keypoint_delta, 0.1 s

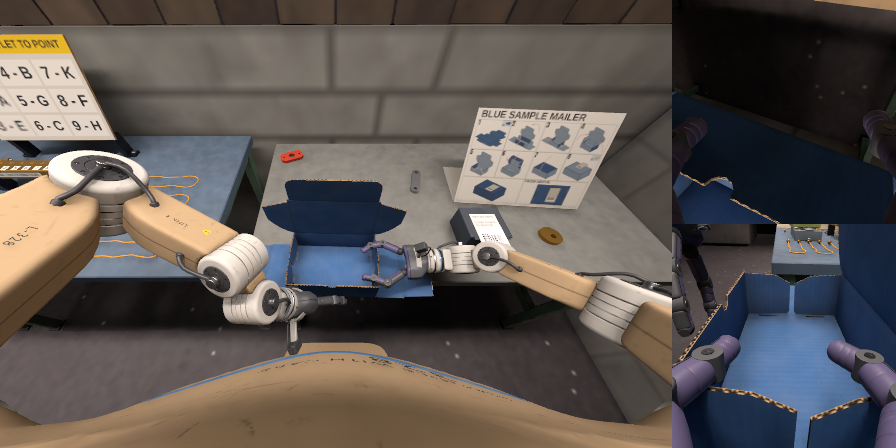R 81 535 257, -99 13 2, 3 1 100, 60, tips 0 -38 146, 0 38 147. L -42 572 156, 38 90 21, -91 41 -10, 109, tips 0 63 146, 0 -62 147. Base. Head 0 54. Camera 1411, 0 81 58, 100 0 0

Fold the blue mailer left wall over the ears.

R500507498500499496500499505t500498500i500501500 L437512493500498523507489513t500502500i500498500 B500500500
